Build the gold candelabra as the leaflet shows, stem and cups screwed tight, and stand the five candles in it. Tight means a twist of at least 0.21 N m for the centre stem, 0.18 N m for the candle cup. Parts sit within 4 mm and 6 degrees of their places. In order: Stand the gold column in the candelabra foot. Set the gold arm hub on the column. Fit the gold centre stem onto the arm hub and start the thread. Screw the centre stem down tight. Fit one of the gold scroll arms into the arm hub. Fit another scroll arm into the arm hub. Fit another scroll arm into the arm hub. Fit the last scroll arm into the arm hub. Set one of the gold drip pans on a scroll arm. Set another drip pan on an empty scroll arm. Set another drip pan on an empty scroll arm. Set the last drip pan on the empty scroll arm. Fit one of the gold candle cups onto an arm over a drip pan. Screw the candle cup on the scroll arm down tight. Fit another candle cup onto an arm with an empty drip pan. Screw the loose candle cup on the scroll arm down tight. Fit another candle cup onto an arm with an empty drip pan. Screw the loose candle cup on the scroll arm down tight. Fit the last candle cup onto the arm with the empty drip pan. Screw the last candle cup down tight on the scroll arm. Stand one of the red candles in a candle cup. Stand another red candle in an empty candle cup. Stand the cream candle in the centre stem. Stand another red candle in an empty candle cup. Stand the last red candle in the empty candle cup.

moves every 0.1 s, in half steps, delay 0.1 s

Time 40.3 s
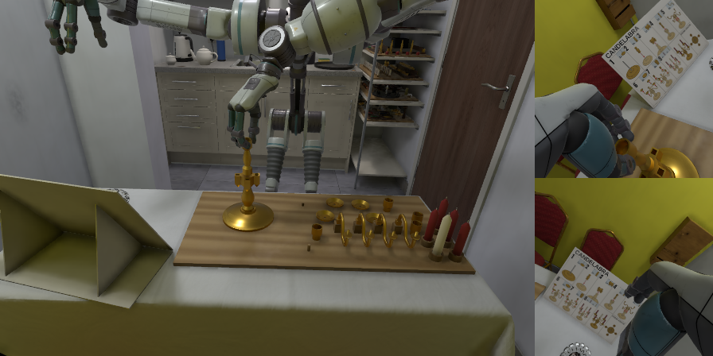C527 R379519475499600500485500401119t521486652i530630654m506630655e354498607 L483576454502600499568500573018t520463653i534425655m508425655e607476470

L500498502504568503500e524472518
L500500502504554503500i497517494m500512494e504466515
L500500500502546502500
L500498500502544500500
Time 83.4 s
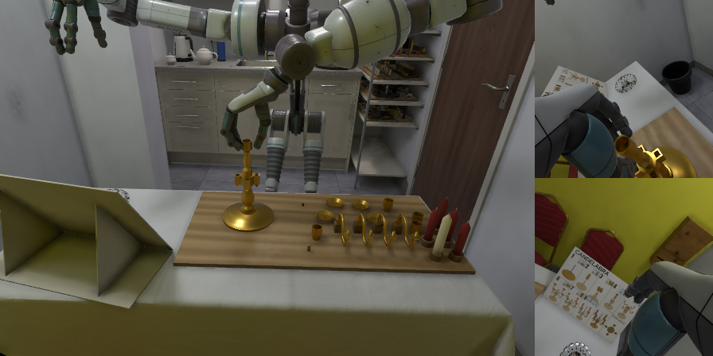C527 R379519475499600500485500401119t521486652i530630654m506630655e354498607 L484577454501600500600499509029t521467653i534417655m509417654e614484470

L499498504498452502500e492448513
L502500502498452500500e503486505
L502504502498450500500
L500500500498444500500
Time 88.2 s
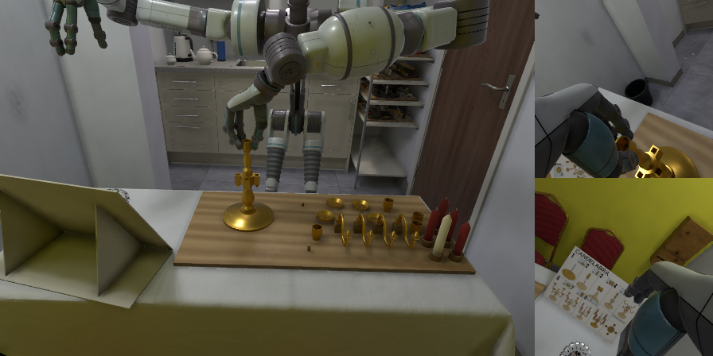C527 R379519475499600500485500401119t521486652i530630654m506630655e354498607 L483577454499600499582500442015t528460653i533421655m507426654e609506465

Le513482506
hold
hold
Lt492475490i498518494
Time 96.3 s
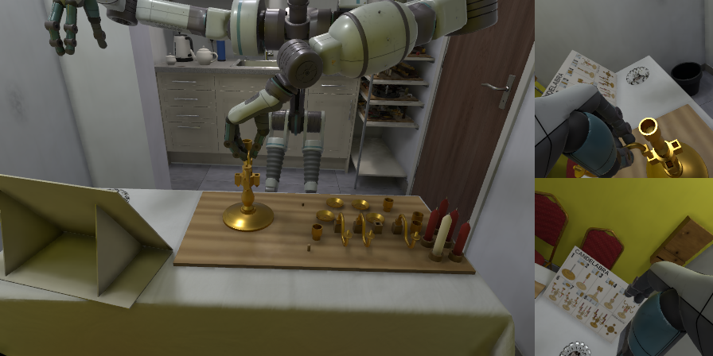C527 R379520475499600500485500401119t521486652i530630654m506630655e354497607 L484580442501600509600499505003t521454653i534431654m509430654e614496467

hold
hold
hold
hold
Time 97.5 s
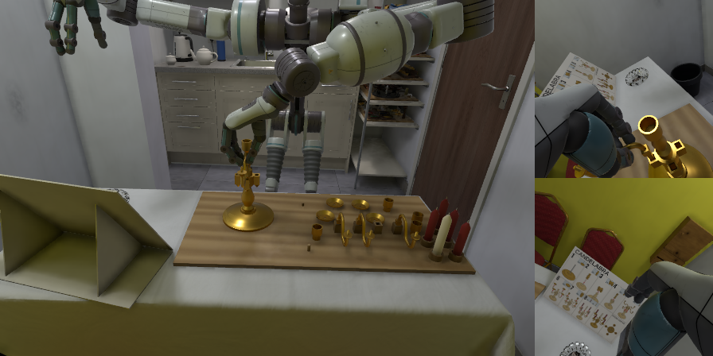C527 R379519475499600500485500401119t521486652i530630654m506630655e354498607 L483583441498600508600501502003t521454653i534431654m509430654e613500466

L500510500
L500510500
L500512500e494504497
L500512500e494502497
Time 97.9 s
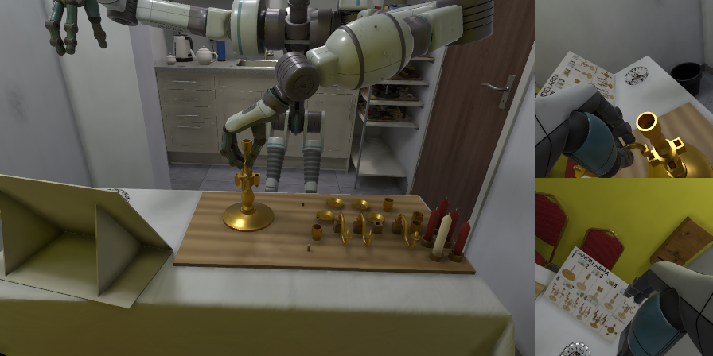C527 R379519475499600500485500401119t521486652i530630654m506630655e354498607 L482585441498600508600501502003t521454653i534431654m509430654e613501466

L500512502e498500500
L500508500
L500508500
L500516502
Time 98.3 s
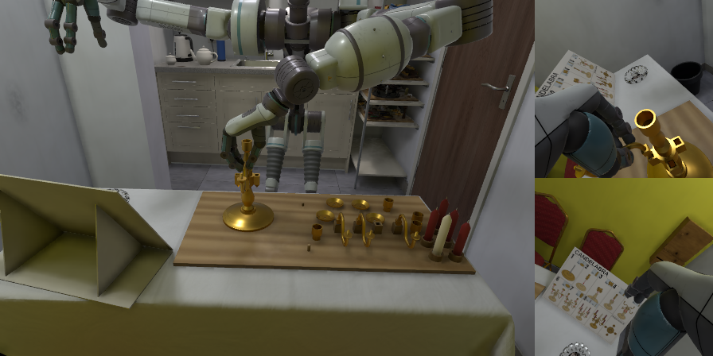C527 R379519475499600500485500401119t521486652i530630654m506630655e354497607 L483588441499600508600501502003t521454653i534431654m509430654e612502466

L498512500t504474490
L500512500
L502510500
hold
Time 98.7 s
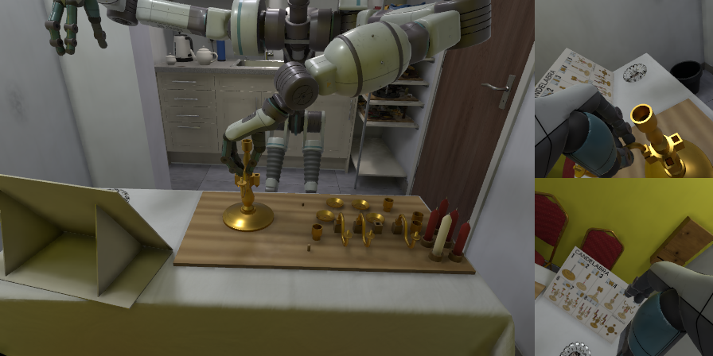C527 R379519475499600500485500401119t521486652i530630654m506630655e354497607 L482590441498600508600501502003t521454653i534431654m509430654e612504466

L500502500
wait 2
Lt504475490
Lt502488496i498506497m499506497
Lt500501500i500499500m500501500
Lm500499500
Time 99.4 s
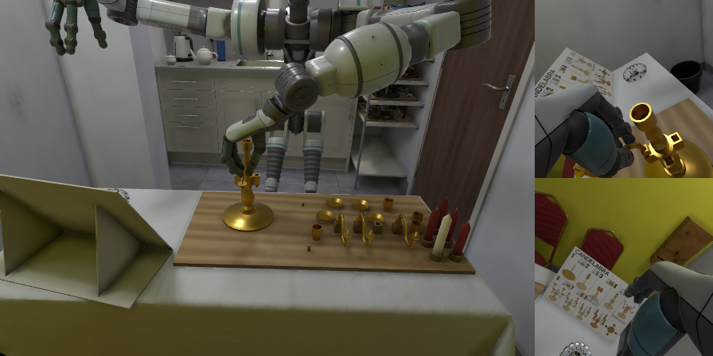C527 R379519475499600500485500401119t521486652i530630654m506630655e354497607 L482591441498600508600501502004t521454653i534430654m509429654e612504466

hold
Lt500500499i500499500m500499500
Lt500501500i500498500m500498500
Lt500505500i500494500m500494500
Lt500509500i500491500m500491500
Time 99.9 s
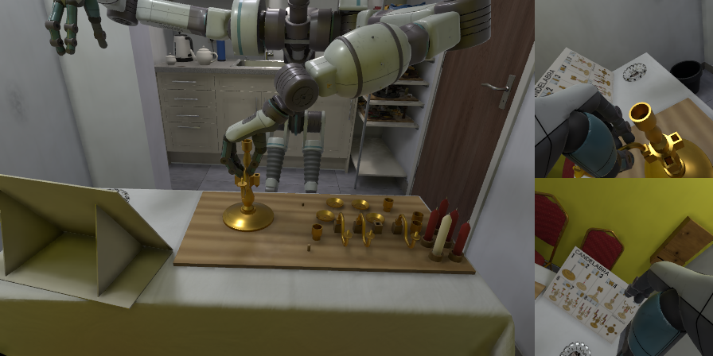C527 R379519475499600500485500401119t521486652i530630654m506630655e354497607 L482591441498600508600501502011t521458653i534427655m509426654e612504466

Lt500511500i500489500m500489500
Lt500509500i500491500m500492500
hold
hold
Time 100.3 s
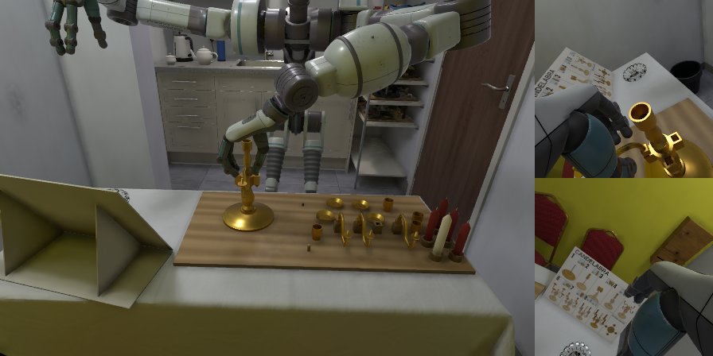C527 R379519475499600500485500401119t521486652i530630654m506630655e354497607 L482591441498600508600501502033t521469653i534415655m509415654e612504466

hold
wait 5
L500490500
L500474500
L510456499e511478506
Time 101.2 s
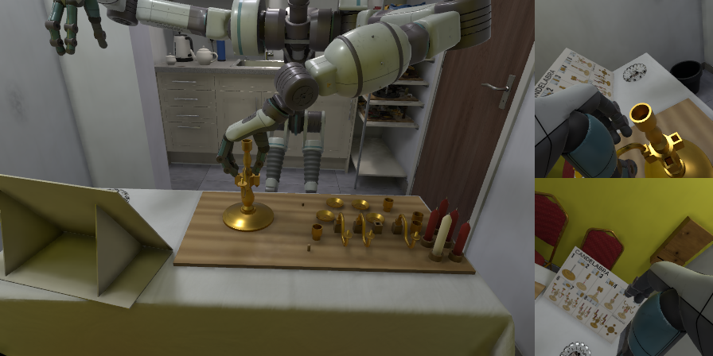C527 R379519475499600500485500401119t521486652i530630654m506630655e354497607 L482589441498600508600501502034t521469653i534415655m509414654e613503466

L525446498e527472512
L556450492502500500500e553478522
L589460487e576490531
L613480484e595506540
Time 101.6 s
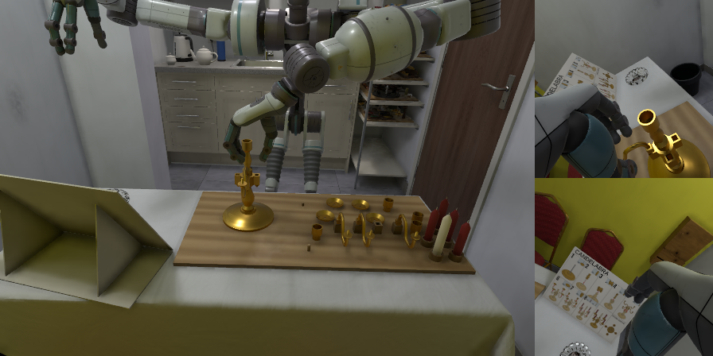C527 R378519475500600500485500401119t521486652i530630654m506630655e354498607 L492579440498600508600502502034t521469653i534415655m509414654e622498470

L624496484504502499500e593518542
L626506482e590522545
L624520484e584526547
L621530485502500498500e580532548
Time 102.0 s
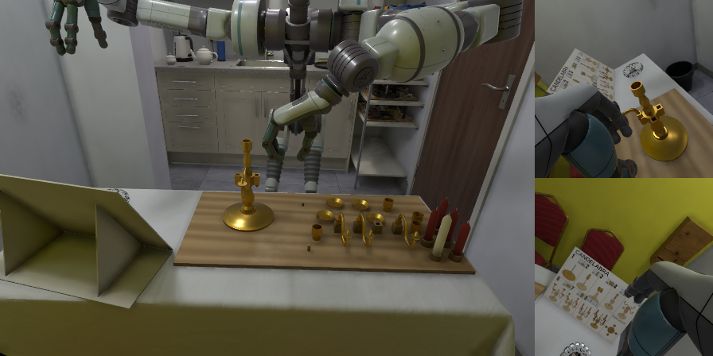C527 R379519475500600500485500401119t521486652i530630654m506630655e354498607 L520580436498600509600502501034t521469653i534415655m509414654e641502479

L621538485505502497500e572534547
L618546483e564530546
L613554484e555530542
L607566485e545534537
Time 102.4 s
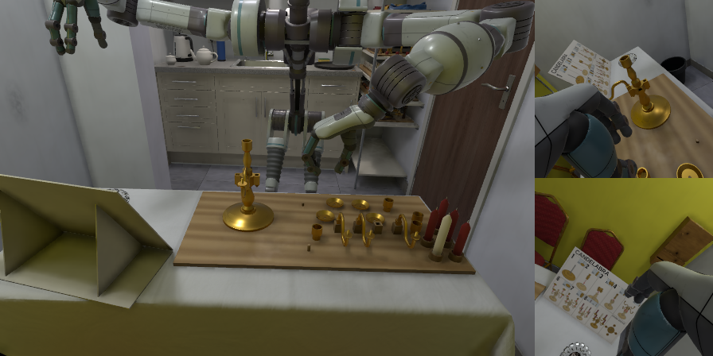C527 R379519475499600500485500401119t521486652i530630654m506630655e354498607 L541588433499599510600501500034t521469653i534415655m509414654e655509489

L601574486502500498500e540538534
L587578488502502498500e527536524
L568578492
L541566496
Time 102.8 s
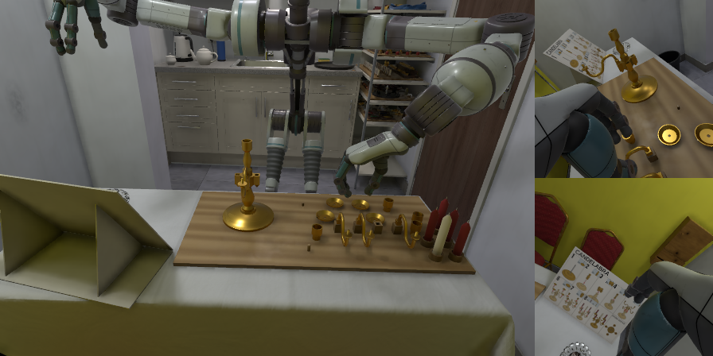C527 R379519475499600500485500401119t521486652i530630654m506630655e354498607 L558603431499599512600501499034t521469653i534415655m509414654e661517495

L521550497500500498500
L506528499
L502512500
L500502500
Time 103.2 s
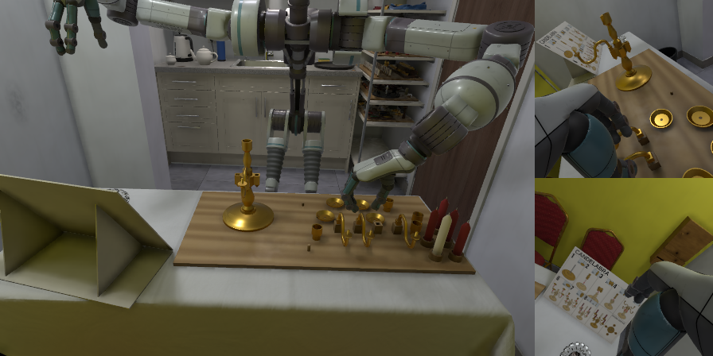C527 R379519475499600500485500401119t521486652i530630654m506630655e354498607 L561610431500599512600500499034t521469653i534415655m509414654e661520495

hold
hold
L500510500t501498500i500502500m500502500
L498522498t501496500i500505500m500504500
L500534498m500504500e489510490
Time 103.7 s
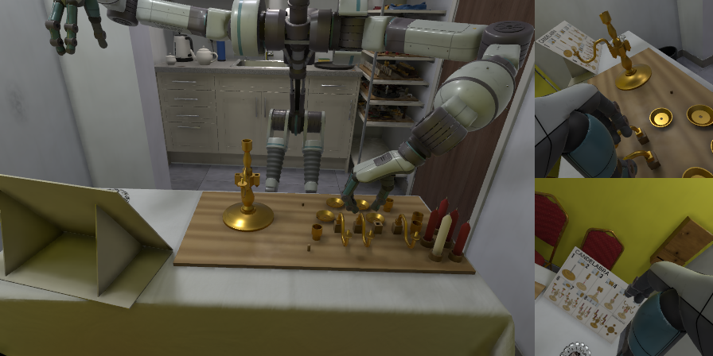C527 R379519475499600500485500401119t521486652i530630654m506630655e354498607 L561613431500599512600500499029t521467653i534418655m509417654e661521494

L500538498500502500500t500496500i500505500m500504500
L500532500i500505500m500504500
L500522500t500497500i500505500m500504500
Lt500497500i500505500m500505500
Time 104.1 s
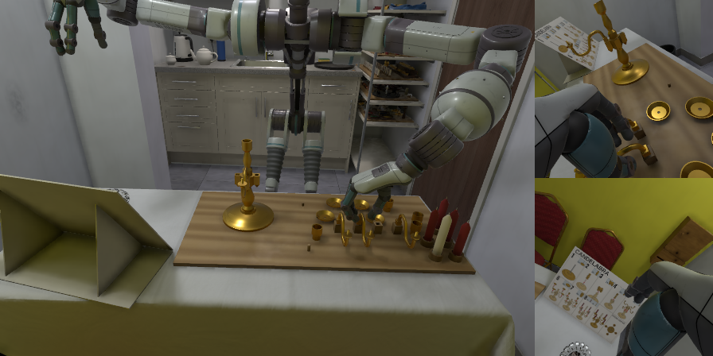C527 R379519475499600500485500401119t521486652i530630654m506630655e354498607 L561619430500599512600500498020t522463653i534424655m509422654e659523493

Lt500497500i500505500m500505500
Lt500497500i499505500m500505500
Lt500497500i499506500m500505500
Lt500497500i500506500m500505500
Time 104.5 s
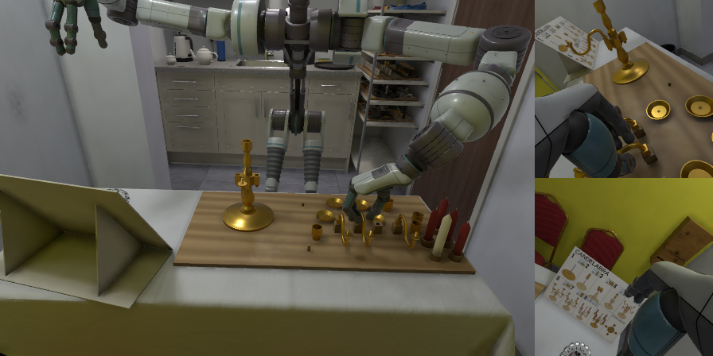C527 R379519475499600500485500401119t521486652i530630654m506630655e354498607 L561619430500599512600500498011t522460653i534429655m509428654e659523493

Lt499497500i500500499m500505500
Lt499496500i500499499m500505500
Lt500501500i500502500m500500499
Lt501491497i499508498m499504497
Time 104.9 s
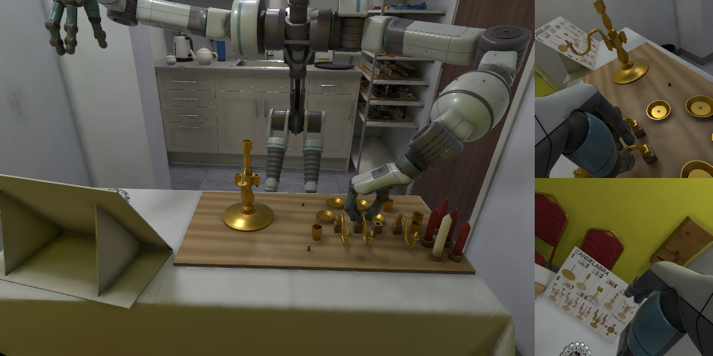C527 R379519475499600500485500401119t521486652i530630654m506630655e354498607 L561618430500599512600500498007t521458653i534430655m509431655e659523493

L500502500t502481493i498512496m499509495
Lt503473490i497514494m499512494
Li497513495
L500498500i497513495
L500482500
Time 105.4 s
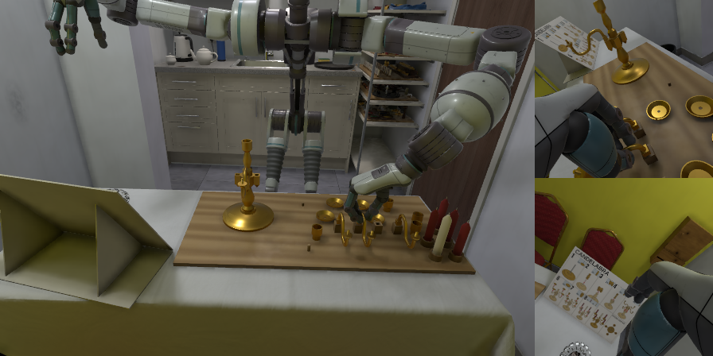C527 R379519475499600500485500401119t521486652i530630654m506630655e354498607 L561619430500599512600500498003t522456652i534433654m509432653e659523493

L500462498m498512495
L499430494e506468503
L495408489500504500500e506458503
L487386480500510500500e490456488
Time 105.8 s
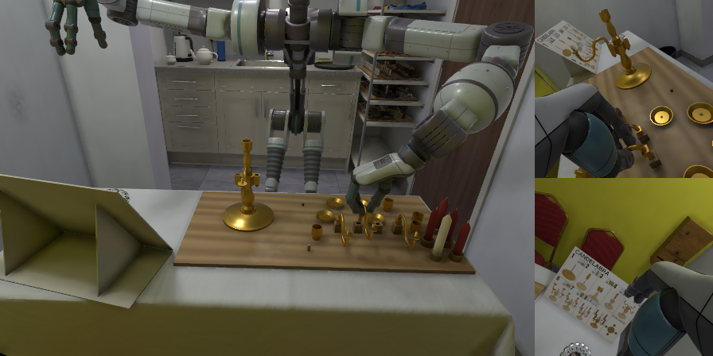C527 R379519475499600500485500401119t521486652i530630654m506630655e354498607 L561607429500599512600500498003t521456652i534433654m508433654e661518494

L476380470500516500500e477460478
L462382458500524500500e453460459
L449390450498532502500e432466442
L435400444498540502500e409470428
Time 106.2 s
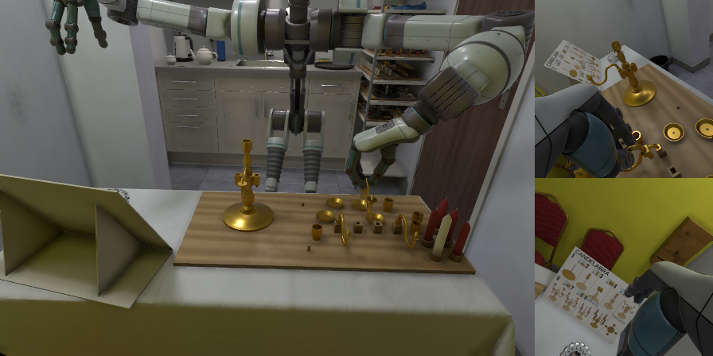C527 R379519475499600500485500401119t521486652i530630654m506630655e354497607 L554584422501599511598501482003t521456652i534433654m508433654e653511487

L426408439498544502500e392470424
L416420439498544500500
L406426440498544500500
L395438446498546500500e347482429
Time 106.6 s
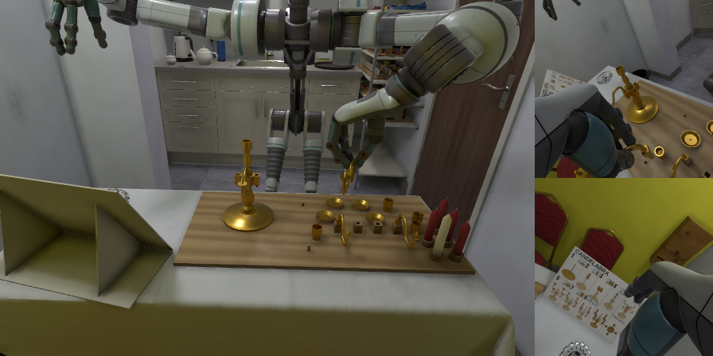C527 R379519475499600500485500401119t521486652i530630654m506630655e354497607 L539567410502600509589502454003t521456652i534433654m508433654e630506473

L386448453498546500500e335482438
L378458466498546500500e330484449
L374468480496544497500e328492459
L370482503496544497500e338492472
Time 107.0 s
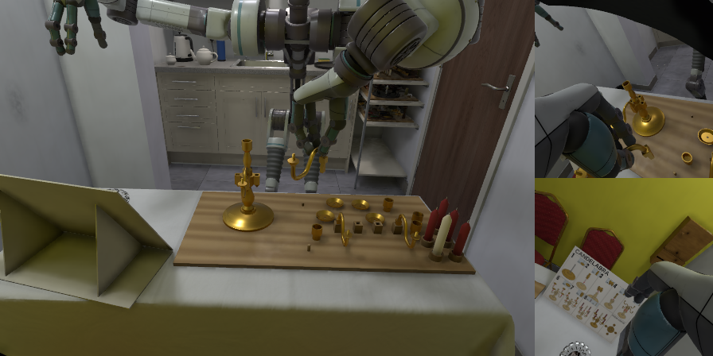C527 R379519475499600500485500401119t521486652i530630654m506630655e354497607 L513557403504600507567502426003t521456652i534433654m508433654e598503462

L369492523496546497500e352498487
L378504549498546500500e380500495
L389514569498546500500i496514494e405504498
L405524585498544498500e433502502
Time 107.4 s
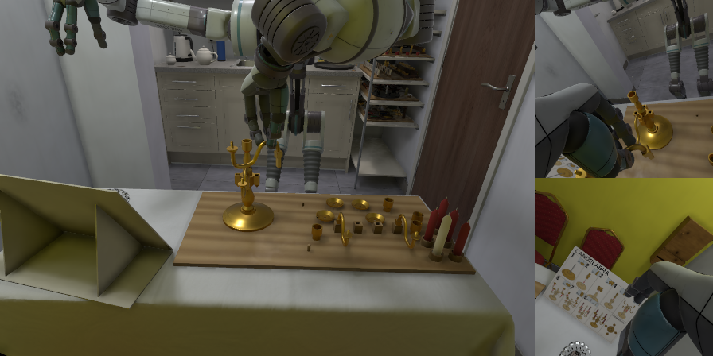C527 R379519475499600500485500401119t521486652i530630654m506630655e354497607 L492558411506600504544501410003t521456652i534433654m508433654e573503460

L417530597498544498500e451506503
L430534605500544498500e463510503
L440538610500542500500e473508502
L451544612502536500500e480514499
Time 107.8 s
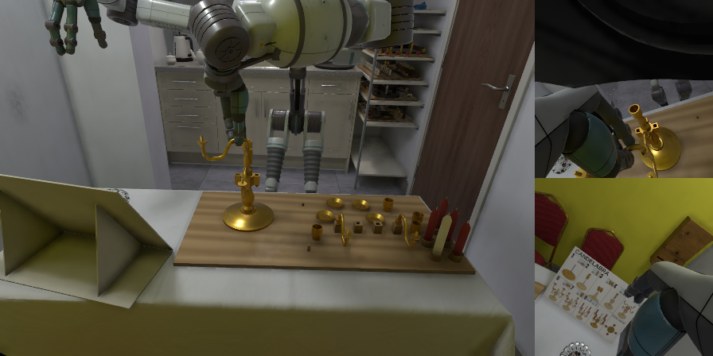C527 R379519475499600500485500401119t521486652i530630654m506630655e354498607 L477565431508600501515500401003t521456652i533433654m508433654e565505461

L460548611502528500500e490514501
L470556599502520498500
L480554580502512500500
L491552551502506500500
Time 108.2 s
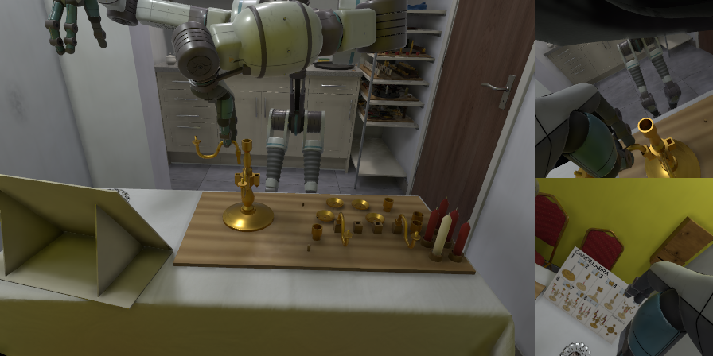C527 R379519475499600500485500401119t521486652i530630654m506630655e354497607 L470575451509600499499500400003t521456652i533433654m508433654e562509461

L496538526e502518498
L499520508
hold
hold
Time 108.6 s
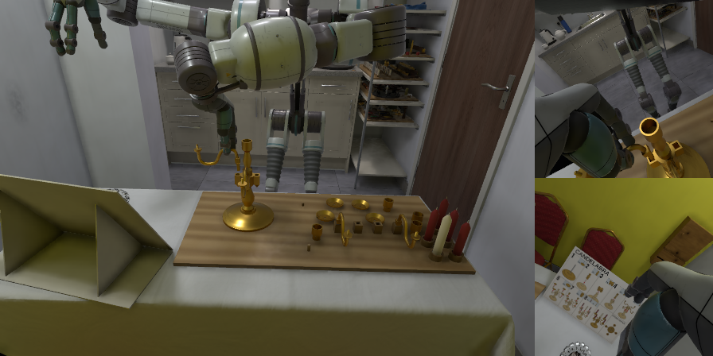C527 R379519475499600500485500401119t521486652i530630654m506630655e354498607 L470580454509600500498500400003t521456652i533433654m508433654e563511461

hold
hold
L500500500500500502500
L502504502499500506500
L501506504499500508500
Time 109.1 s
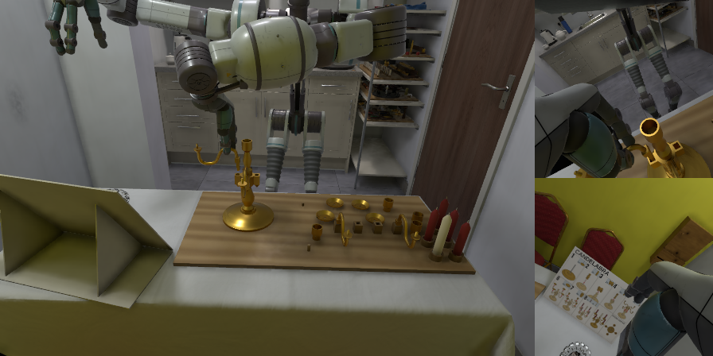C527 R379519475499600500485500401119t521486652i530630654m506630655e354498607 L470581454508600500498500400003t521456652i533433654m508433654e564511460

L503506505501500508500
L501506504501500506500
L502508502499500504500
L502508502499500504500
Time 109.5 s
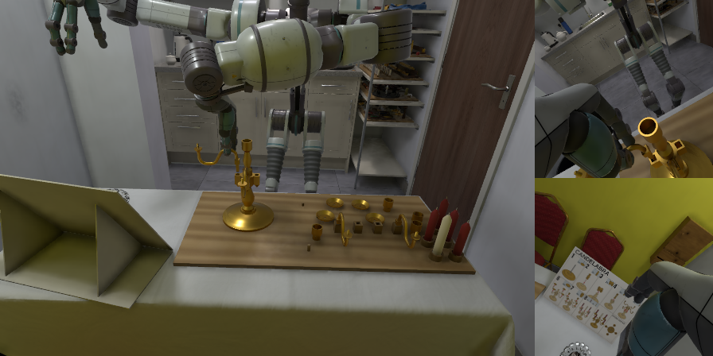C527 R379519475499600500485500401119t521486652i530630654m506630655e354498607 L470582455503600500498500400003t521456652i533433654m508433654e567513460

L502508500
L502510500
L500510500
L500512500
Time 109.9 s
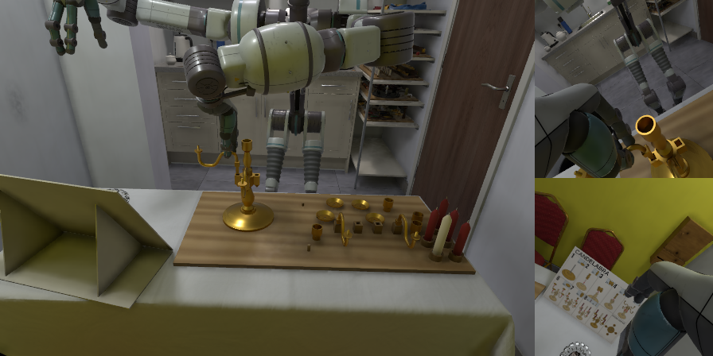C527 R379519475499600500485500401119t521486652i530630654m506630655e354498607 L470584455502600500498500400003t521456652i533433654m508433654e568515460

L500512500
L500512500t502476490m500512493
L500510500e496498499
L500510500
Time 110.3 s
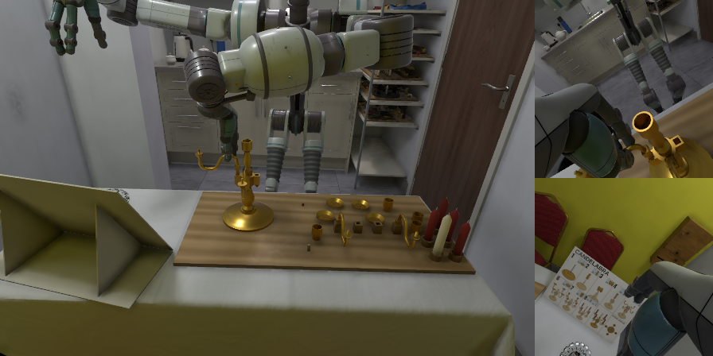C527 R379519475499600500485500401119t521486652i530630654m506630655e354498607 L470587455502600500498500400003t521456652i533433654m509433654e567516460

L500510500
L500512500
L500512500
L500510500
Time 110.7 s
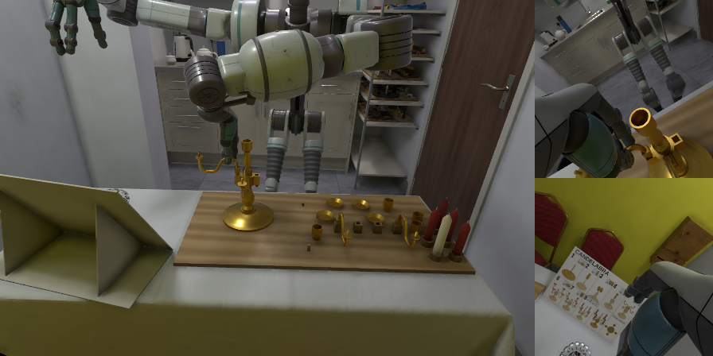C527 R379519475499600500485500401119t521486652i530630654m506630655e354498607 L470589455502600500498500400003t521456652i533433654m510433654e567517460

L500506500
L500504500
hold
hold
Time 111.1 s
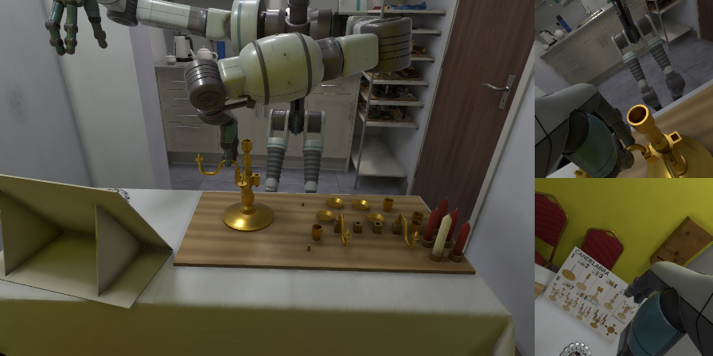C527 R379519475499600500485500401119t521486652i530630654m506630655e354498607 L470590455502600500498500400003t521456652i533433654m510433654e567517460

Lt502477492i498513495m498510494
Lt501489497i499506498m499505498
Lt501500500i499500500m501500500
Lt500501500i499499500m501500500
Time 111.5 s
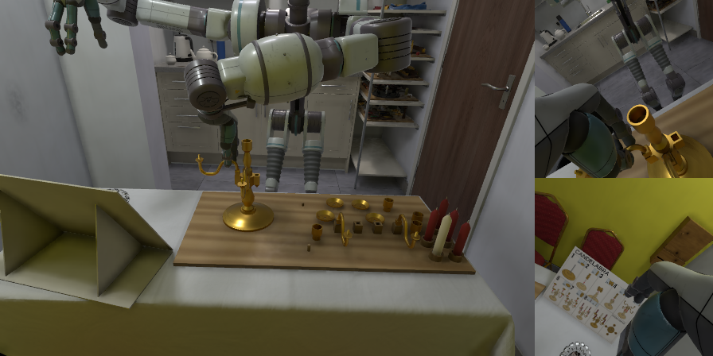C527 R379519475499600500485500401119t521486652i530630654m506630655e354498607 L470590455502600500498500400004t521457652i533433654m509432654e567517460

Li500499500m500499500
Li500499500
Lt500501500i500498500m500498500
Lt500505500i500493500m500494500
